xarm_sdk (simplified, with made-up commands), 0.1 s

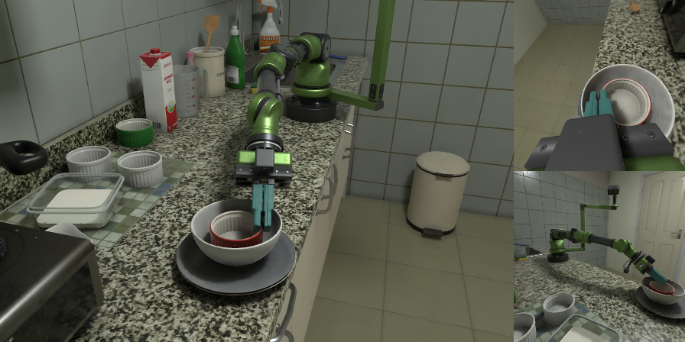R 650 445 81, 58 57 -59, 72 -69 4, 6. Camera 1073 879 476, -62 -65 -45, -73 69 0
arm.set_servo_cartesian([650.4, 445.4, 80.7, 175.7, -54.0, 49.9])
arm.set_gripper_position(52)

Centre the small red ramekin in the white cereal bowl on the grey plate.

arm.set_servo_cartesian([650.5, 445.5, 78.9, 176.0, -53.9, 49.7])
arm.set_gripper_position(151)
